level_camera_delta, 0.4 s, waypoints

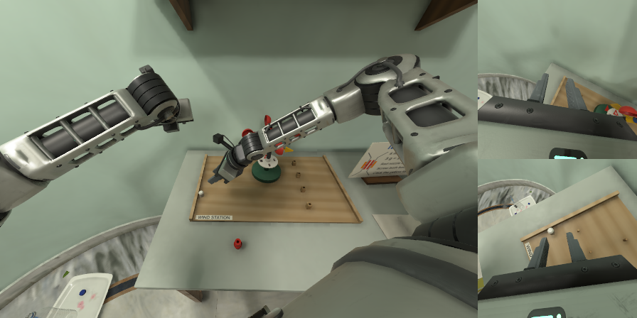R -88 431 374, -62 77 16, 26 0 97, 36. L -193 247 434, -21 65 73, 96 0 27, 35. Base. Head -26 43. Camera 547, 0 68 73, 100 0 0

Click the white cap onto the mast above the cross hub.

R448568491500471500500 L500500500 B500500500
